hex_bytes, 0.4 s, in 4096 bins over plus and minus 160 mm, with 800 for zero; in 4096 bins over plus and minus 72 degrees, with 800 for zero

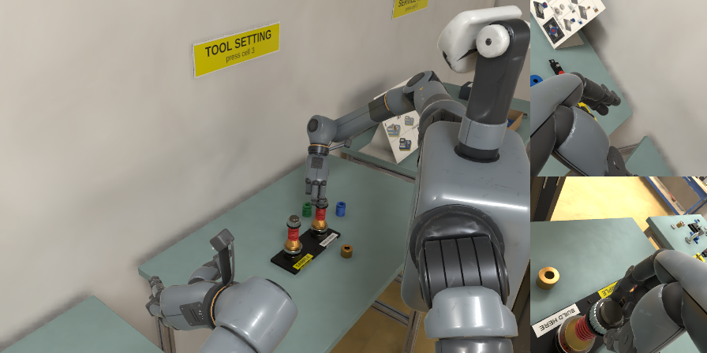R 175 806 1260, 0 100 0, -20 0 -98, 24, tips 13 26 123, 26 70 125, 6 62 122, -14 43 56. L -109 499 566, -3 30 95, 89 -43 16, 96, tips 17 13 122, 29 -106 123, 6 -107 125, -18 -107 121. Base. Camera 1807, 0 50 87, 100 -1 0

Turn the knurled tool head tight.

8097F47FE8087FF8D5F1A8147A582B80080080080082181180080080080480180C800800800000800800800800800800800800800800800800803800801
